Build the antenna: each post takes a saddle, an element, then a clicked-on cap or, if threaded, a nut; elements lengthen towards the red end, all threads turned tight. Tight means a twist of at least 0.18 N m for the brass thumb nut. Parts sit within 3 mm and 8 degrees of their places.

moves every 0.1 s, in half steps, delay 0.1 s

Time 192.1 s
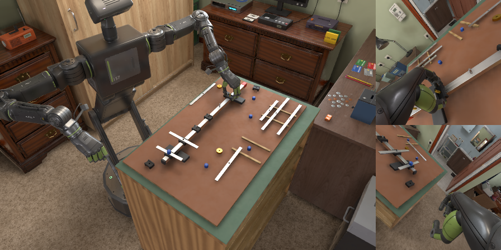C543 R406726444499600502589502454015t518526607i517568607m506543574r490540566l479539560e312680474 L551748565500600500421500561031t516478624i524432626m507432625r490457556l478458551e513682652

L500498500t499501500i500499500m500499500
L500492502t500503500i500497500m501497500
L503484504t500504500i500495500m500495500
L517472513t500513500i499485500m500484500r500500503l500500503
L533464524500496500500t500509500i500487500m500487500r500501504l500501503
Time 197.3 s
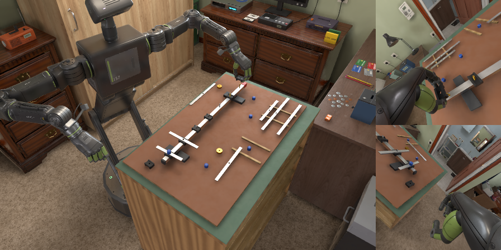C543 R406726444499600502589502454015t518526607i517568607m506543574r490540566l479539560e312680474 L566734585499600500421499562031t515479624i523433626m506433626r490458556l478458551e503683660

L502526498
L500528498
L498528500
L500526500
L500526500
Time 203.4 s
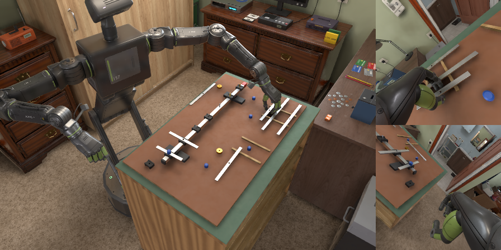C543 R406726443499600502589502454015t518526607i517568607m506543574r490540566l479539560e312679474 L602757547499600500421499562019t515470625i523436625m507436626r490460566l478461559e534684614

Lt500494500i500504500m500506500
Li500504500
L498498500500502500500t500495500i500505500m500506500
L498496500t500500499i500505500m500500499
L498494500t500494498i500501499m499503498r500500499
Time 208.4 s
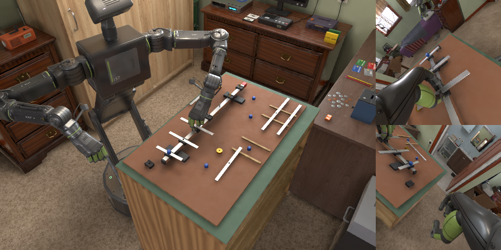C543 R406727443499600502589502454015t518526607i517568607m506543574r490540566l479539560e312680474 L506744507502600499562499578009t515465624i524441625m507441625r490458556l478458551e536682596

L500496502t500501500i500499500m500499500r500501500
L500494502500498500500t500503500i500497500m500497500r500501500
L498488502t500505500i500495500m500495500
L499482504t500508499i500492500m500492499r500501504l500502504
L501478504t500506500i500496501m500494500l500501503e502488502
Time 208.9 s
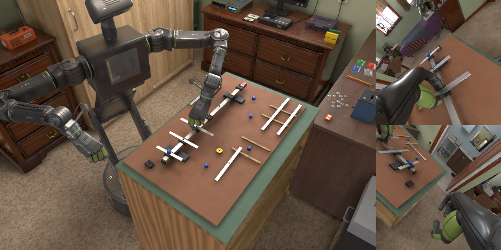C543 R406727443499600502589502454015t518526607i517568607m506543574r490540566l479539560e312680474 L505743507502600499562499578018t515469625i524436625m507437626r490458556l478458551e536681596

L500476502t500503500m500497500r500501507l501502505e500488500
Ll501501503e500494500
Lr500500504
L500498502i500499500r500500502l500500502
Lr500500502
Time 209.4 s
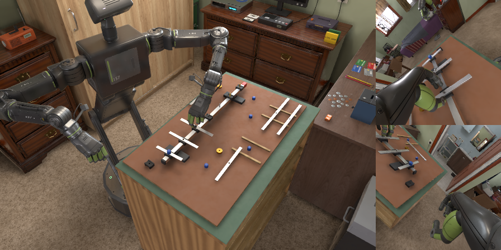C543 R406727443499600502589502454015t518526607i517568607m506543574r490540566l479539560e312680474 L506739507502600499562499578027t515474624i524433626m507432625r490460565l478461557e536680597

L500500502t500504500i500495500m499496500l500500502
L502514500500498502500
L502528498503496506500l501500502
L502524498m500499500
L500514500
L500518502
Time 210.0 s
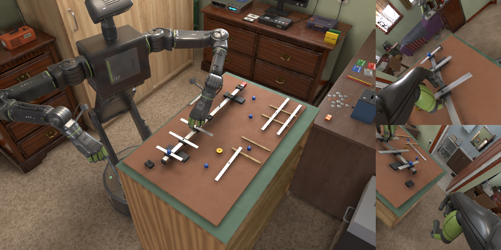C543 R406727443499600502589502454015t518526607i517568607m506543574r490540566l479539560e312680474 L506744506499600501561500579034t515478624i524428626m506428625r490460566l479461560e536682595

L499524504
L498522502
L500524502i500499500
L498526498
L495524497
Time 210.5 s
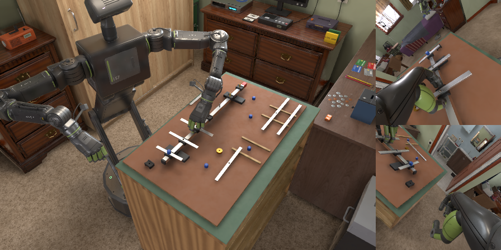C543 R406726444499600502589501454015t518526607i517568607m506543574r490540566l479539560e312680474 L506747506500600500561500579036t515480624i524430625m506428625r490460566l479461560e536683594

L498524502i500497500
L503524508t500496500i500495500
L509524515t500495500m500499500e500504512
L511524516t500496500i500498501
L506524509t500493499i500504500m500504499r500500499l500500499
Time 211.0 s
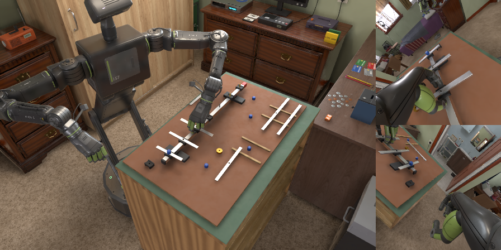C543 R406727443499600502589501454015t518526607i517568607m506543574r490540566l479539560e312680474 L506747506500600501561499579036t516478624i524426625m506428625r490460566l479461560e536683595

L498522502t500489498i499509499m500507498r500500497l500500497
L498516502t501485497i499510498m500507498
L501504504t501488498i499508499r500500497l501500497
L501486504t500493499m500502500r500500497l501499498
L498472502t500497500i500501501m500501501l501499498
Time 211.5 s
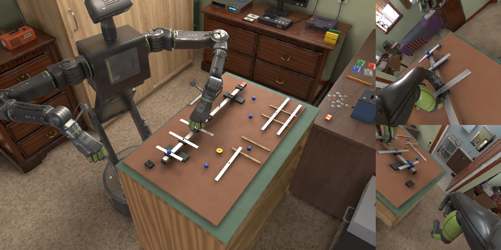C543 R406727443499600502589502454015t518526607i517568607m506543574r490540566l479539560e312680474 L506747506500600501561499579025t516472623i523433624m506433624r490460562l479461556e536682595

L496472503t499503501i500500501m500499501r500500497l500500498
Lt499505501i500498501m500498501r500499499l500500499
Li500498500m500499500r500499501l500500501
Li500497500m500497500r500500503l500500503
Lt500502500i500497500m500497500r500501506l500501505
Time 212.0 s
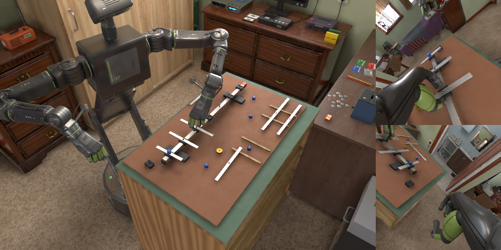C543 R406726443499600502589502454015t518526607i517568607m506543574r490540566l479539560e312680474 L506743506499600501561500579031t515476624i523431626m506431625r490459560l479460554e536681596

hold
Lr500500502l500500502
Lr500500501l500500501
hold
hold
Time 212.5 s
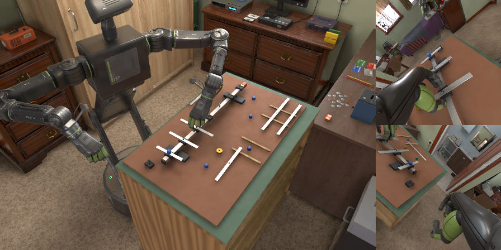C543 R406727443499600502589502454015t518526607i517568607m506543574r490540566l479539560e312680474 L506743506499600501561500579035t515478624i523428626m506428625r490460566l478461560e536681596

hold
L501492496500498500500t500501500m500499500
L503486485500494500500
L507482462500488500500
L513482437500480500500e497488450
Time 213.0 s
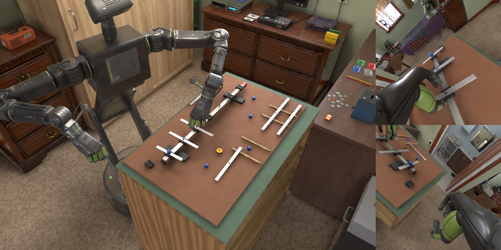C543 R406726443499600502589502454015t518526607i517568607m506543574r490540566l479539560e312680474 L507741502499600501557500582036t515479624i523428626m506427625r490460566l478461560e536680592

L518488411498472500500e493486428
L521498394498466498500e486490411
L522512386500462498500e478498402
L520522389500462500500e469506400
L519528403498468498500e467512410
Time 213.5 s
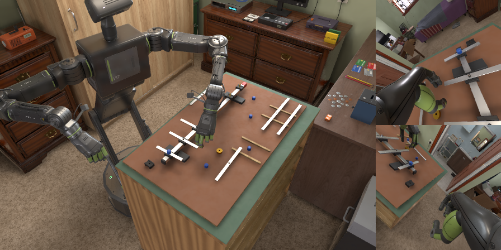C543 R406727443499600502589502454015t518526607i517568607m506543574r490540566l479539560e312679474 L512741476499600501532499595036t515479624i523428626m506427625r490460566l478461560e533679574

L515530418498472498500e466512423
L512522445498480498500e472512446
L508514468498488498500
L506508487
hold
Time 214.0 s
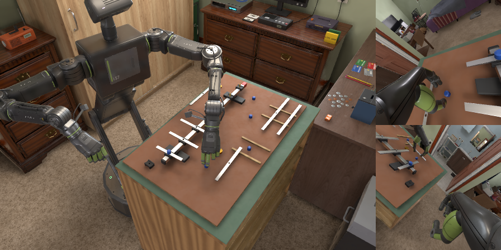C543 R406727443499600502589502454015t518526607i517568607m506543574r490540566l479539560e312679475 L516748459500600501513499599036t515479624i523428626m506427625r490460566l478461560e525682555

L500498502
hold
L500500502t500495500i500506500m500505500
L501512504
L499524504t500495500i500506500m500505500
L499532504t500496500i500506500m500505500
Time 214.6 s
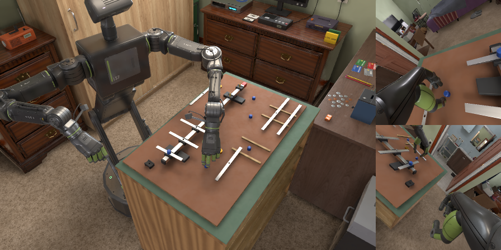C543 R406727443499600502589502454015t518526607i517568607m506543574r490540566l479539560e312679475 L516751459500600500513500599026t515474624i523434626m506432625r490460566l478461560e525684555

L500530502t500496500i500506500m500505500
L500524502t500496500i500507500m500505500
L500514502t500496500i500507500m500505500
L501508504t500496500i500507499m500505500
L501504504t501500500i500502499m500505500
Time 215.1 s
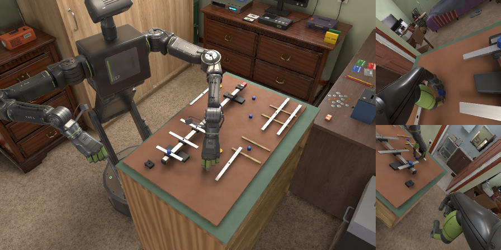C543 R406727443499600502589502454015t518526607i517568607m506543574r490540566l479539560e312679475 L516757458500600500513500599013t515469625i524443626m506440625r490460566l478461560e524687554

L501502504500498500500t500501500m500505500
Lt500496499i499503499m500501499
Lt501489498i499505499m500501499r500499498l501500499
Lt501488497i499505499r500500497l501500497
L500496502t501489497i499506498m500503498r500500497
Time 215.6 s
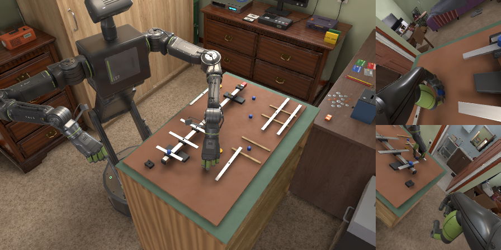C543 R406727443499600502589502454015t518526607i517568607m506543574r490540566l479539560e312679475 L516758459500600501512499599011t515468625i524443626m506442625r490460565l479461559e524687554

L500494502t501489497i499507498m500504498r500500497l501500497
L500488502r500500497l501500497
L499482504r500500497
L492466512r500500497l500500498
L484448521e513462516
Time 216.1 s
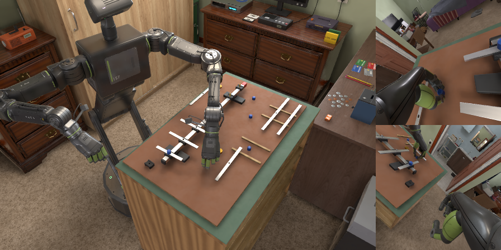C543 R406727443499600502589502454015t518526607i517568607m506543574r490540566l479539560e312679475 L515754459500600501512500599010t514468624i524444626m507442625r491460560l479461554e525685556

L470434538r500499497l500500498e517446527
L453432555
L440438570
L431454580t502487496i498508497m499505498r499499499l500499499
L432470582t502486496m499506498
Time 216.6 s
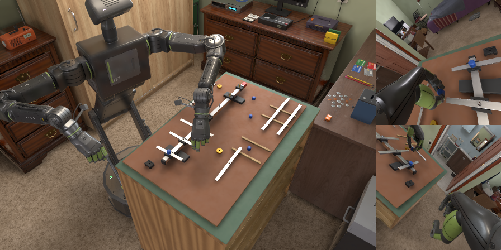C543 R406726443499600502589501454015t518526607i517568607m506543574r490540566l479539560e312681474 L502738475500600500512500599010t514468624i524444626m507442625r490459557l479460552e531671568

L438478574t502485496i498509497r499499499e511476539
L453484555r500499499l500499499e507482525
L470490534
L487498517t502486495m500506497r500498499l500499499
L495498507t502490497i498507497m500504498
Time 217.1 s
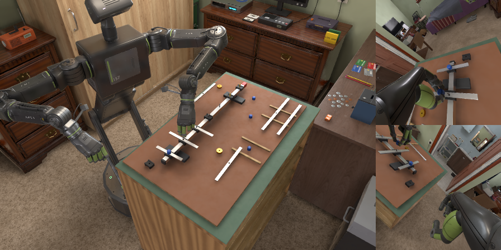C543 R406727443499600502589502454015t518526607i517568607m506543574r490540566l479539560e312680474 L491734487500600500512500599010t514468625i525444626m506442625r490458556l478459551e532667574

hold
hold
L500502502i498506498
L498510500
L498520500
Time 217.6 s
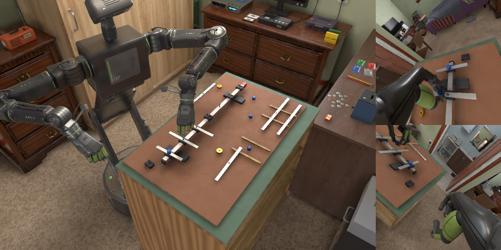C543 R406727443499600502589502454015t518526607i517568607m506543574r490540566l479539560e312680474 L490735487500600501512499599010t515468624i524444626m506442625r490457556l478458551e532668574

L500526500
L500528502
L501526504
L501518504
L501510504
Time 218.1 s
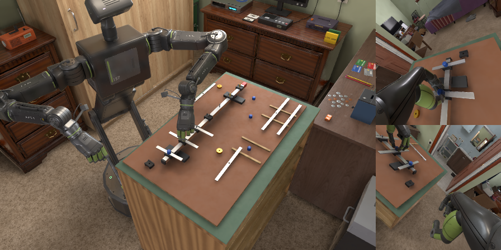C543 R406727443499600502589502454015t518526607i517568607m506543574r490540566l479539560e312680474 L490742487500600501513499599010t515468624i524444626m506442625r490457556l478458551e533672573

L500502502
hold
Lt501488496i498508497
Lt501489497i499507498m500503499
Lt501492498i499505498m500502499
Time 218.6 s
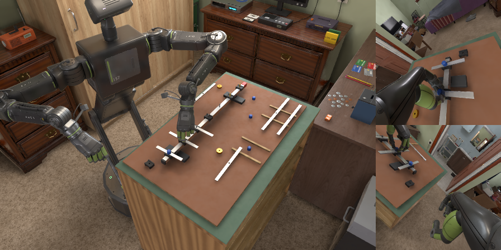C543 R406727443499600502589502454015t518526607i517568607m506543574r490540566l479539560e312680474 L490743487500600501512499599010t515468624i524444626m506442625r490457556l478458551e533673573

L501500504500502500500t501497500i500502500m500501500
Lt500501500i500498500m500499500
L500498502t500503500i500496500m500497500
L500494502t500505500i500495500m500495500
L500488502t501505500i499491500m500494500r500502504l500501504
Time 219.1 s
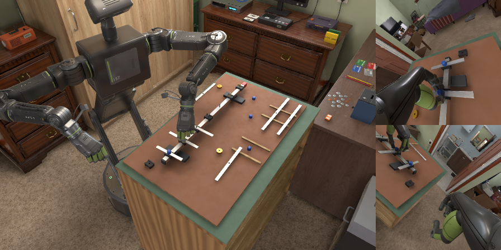C543 R406727443499600502589502454015t518526607i517568607m506543574r490540566l479539560e312680474 L490743487500600501513499599017t514471625i524440626m506439625r490457556l478458551e533672573

L501482504t501501500i499494500m500496500l500501503
L501478504t500498500r500502507l501502505
L501478504r500501504l500500503
L501486504r500500504l500500503e498486500
Lr500500502l500500503
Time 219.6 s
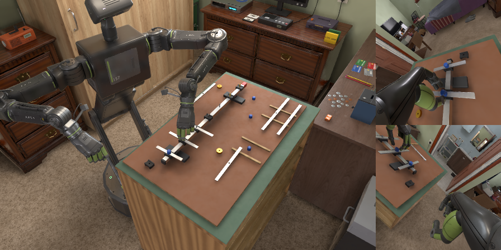C543 R406727443499600502589502454015t518526607i517568607m506543574r490540566l479539560e312680474 L490738487500600501513499599022t515472625i523434626m506435625r490459563l478460556e533670573

Lr500500502l500500502
Lr500500502l501500501
L500498502t500494499i500507499m500505500r500501502l501501501
L499500496
L499500492t500495500i500506500m500505500
L499500494t500497500i500505500m500505500
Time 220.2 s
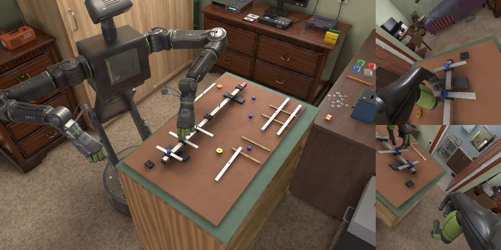C543 R406727443499600502589502454015t518526607i517568607m506543574r490540566l479539560e312680474 L490739486500600501513499599012t515467624i523441625m506439625r490460566l479461559e532669572

L500500500t500497500i500505500m500505500
Lt500496500i500506500m500505500
L501500504t500496500i500505500m500505500
L501502504t500496500i500504500m500505500
L500504502t500496500
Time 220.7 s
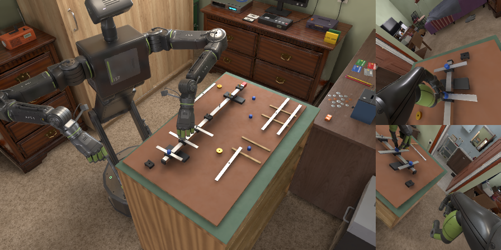C543 R406727443499600502589502454015t518526607i517568607m506543574r490540566l479539560e312680474 L490739485500600501513499599000t515462624i523448626m506447625r490460566l479461559e532670572

L500506502t500495500
Lt501490497i499505498m500505498r500500499
Lt503476490i497511495m499511494r500500497l500499498
L502508502t504468483i496515492m498514491l501500497
Lt505465481i496515492m498514491r500500497l501500497
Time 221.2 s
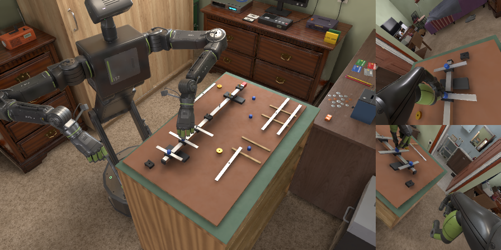C543 R406726444499600502589502454015t518526607i517568607m506543574r490540566l479539560e312680474 L490739486500600501513499599000t515459625i523452624m507452624r490460564l479461558e532670572

Lt506461476i496517491m497515490r500500497l501500498
Lt505466479i497516491m498513491r500500497l500500498
L500508502t503475486i498512494m498509494r500500497l500500498
L501516504t501483491i499508496m498505497r500500497l500500498
L501524504t500492496i499503499m497501500r500499497l500499498
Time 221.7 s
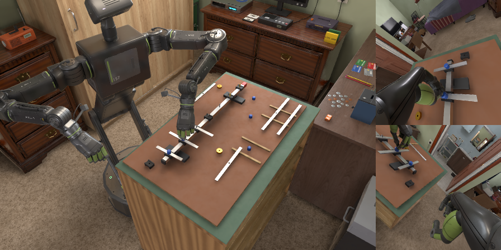C543 R406727443499600502589502454015t518526607i517568607m506543574r490540566l479539560e312680474 L490740485500600501513499599000t516455622i524451625m507453623r490460561l479461555e532670572

L499530506t499496497i498500500m497499500r500499497l500499498
L501536504t502483490i497508496m499506496l500499498
Lt505471481i495516492m499514491r500499499l500499499
Lt504475484r499499499l500499499
L501514506502500502500i495518491m499511494l500499499
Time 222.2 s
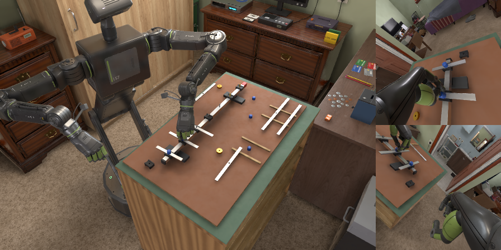C543 R406727443499600502589502454015t518526607i517568607m506543574r490540566l479539560e312680474 L490743485500600500513500599000t515443615i522450625m505456620r490459557l478459552e532673571

Lt505480487i497520490m498507497r500499499l500499499
Lr500498499
L496496511m499506499
L496480511t504478486i494519490
L496466509
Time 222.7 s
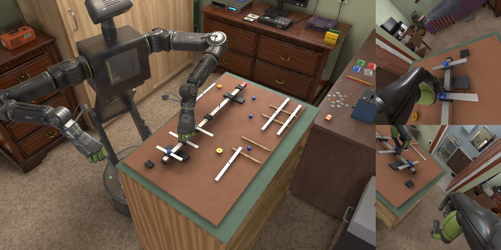C543 R406727443499600502589502454015t518526607i517568607m506543574r490540566l479539560e312680475 L491743485500600501513499599000t516444617i524451625m505461618r490457556l478458551e532672571

L497466507i493520490m499507496
L499478504t504478486i494517491m499506496
L500496502i494518490m499507496
L502506500t504478486m499507496
L502512500
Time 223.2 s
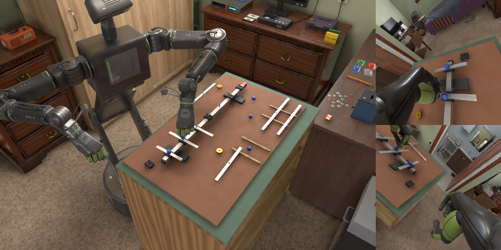C543 R406727443499600502589502454015t518526607i517568607m506543574r490540566l479539560e312680474 L490739486499600501513499599000t516444617i524452624m505460619r490457556l478458550e532670572

L500510502t504480486i495517492m499506496
Lt502486491i496513494m499502498r500499498l500499498
Lt501493495i498510496m499498500
Lt500501500i501507498m499494503r500499498
Lt500509504i502502500m499490505r499499498l500499499
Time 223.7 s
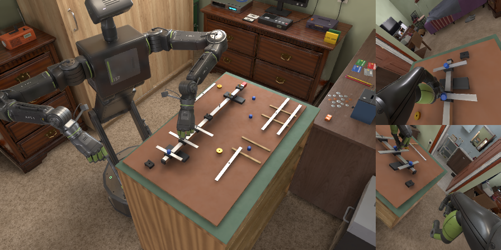C543 R406727443499600502589502454015t518526607i517568607m506543574r490540566l479539560e312680474 L490740485499600501513499599000t515444617i525451625m505460618r490456554l478457549e532671572

Lt499512505i500499501m499490505
Lt499517505i500494501m499486504r500501503l500500502
Lt498525505i500487503m500479505r500503508l502504507
Lt498528505i502485502m500479504r500503510l502504510
Li500487501m501485502l501503508
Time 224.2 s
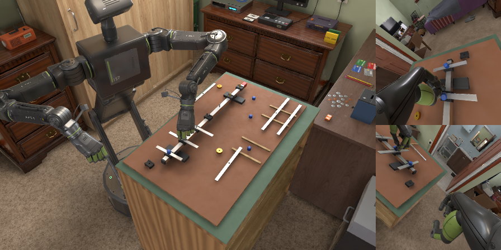C543 R406727443499600502589502454015t518526607i517568607m506543574r490540566l479539560e312680474 L490740485499600501513499599006t515461622i527441628m504441624r490459559l478459553e532671572

Li499491500m501494501
Lt500502500i498496499r500500502l500500502
Li498500498r500500502
Lt500499500m501501500r500500502
L501496504i499501499
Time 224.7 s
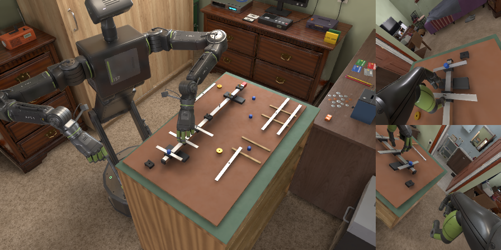C543 R406727443499600502589502454015t518526607i517568607m506543574r490540566l479539560e312680474 L490740485499600501513499599028t514475623i525433626m505432625r490460565l478461559e532671572

L501492504t501499501
L500484502e498486498
L499484504t501499501i499501500m500501501
L500492510
L503500514m500501500
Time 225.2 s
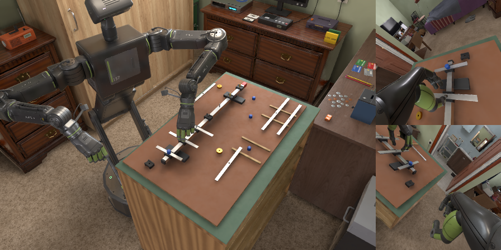C543 R406727443499600502589502454015t518526607i517568607m506543574r490540566l479539560e312680474 L490738486499600501514499599025t515473625i524433626m506433625r490460566l478461560e532669573

hold
L501498506
hold
hold
L489496496500506500500t500505500i500495500m500495500
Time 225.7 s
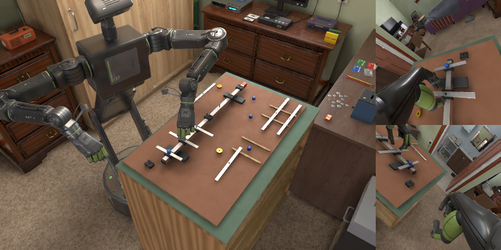C543 R406727443499600502589502454015t518526607i517568607m506543574r490540566l479539560e312680474 L490738487499600501513499599024t515473625i524434626m506434625r490460566l478461560e532669574

L475492486500512500500t500512500i500487500m500487500
L457490473500518500500
L438488461500526500500
L422492451498534500500e466498427
L413498445498538500500e459504420
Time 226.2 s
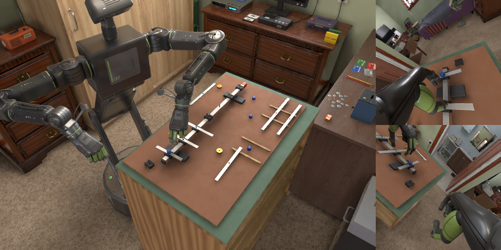C543 R406727443499600502589502454015t518526607i517568607m506543574r490540566l479539560e312680474 L479736479500600501530499595048t515484625i524421626m506421625r490460566l478461560e527669561

L410512443500540500500t500501500e452522415
L415526446500538500500e449538420
L427536456498532500500e451542434
L443536466498526500500
L463530478498518500500
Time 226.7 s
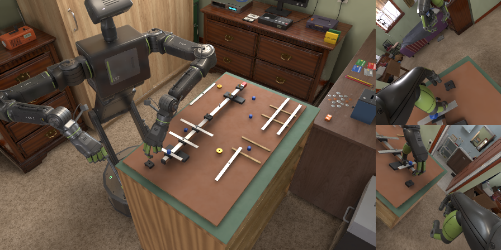C543 R406727443499600502589502454015t518526607i517568607m506543574r490540566l479539560e312680474 L458742465500600502559499581050t515485625i524421626m506421625r490460566l478461560e516675543

L480522489498510500500
L491510498
hold
hold
hold
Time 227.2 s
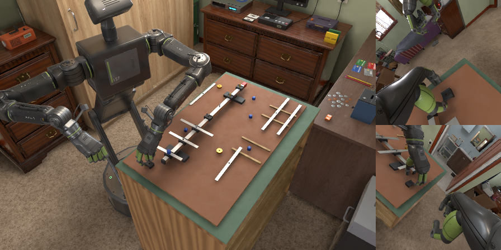C543 R406727443499600502589502454015t518526607i517568607m506543574r490540566l479539560e312680474 L453747461500600501566499575050t515485625i524421626m506421625r490460566l478461560e512681538

hold
L500512502t500495500i500506500m500505500
L500526502
L501532504t500495500i500506500m500505500
L503530504t500495499i500507499m500505500
L501524504t500495499i500507499m500505500
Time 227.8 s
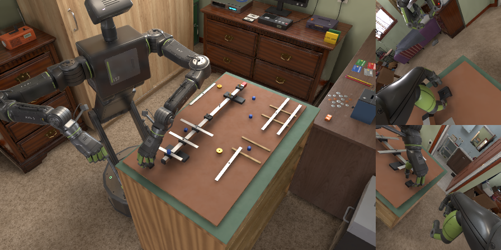C543 R406727443499600502589502454015t518526607i517568607m506543574r490540566l479539560e312680474 L453754461500600501566499575037t515480625i524429626m506427625r490460566l478461560e511685538

L500516502t500496500i500506500m500505500
L500510502t500497500i500504500m500505500
Lt500497500i500505500m500505500
L500500502500498500500t500496500i500505500m500505500
L500498502t500501500i499500500m500505500
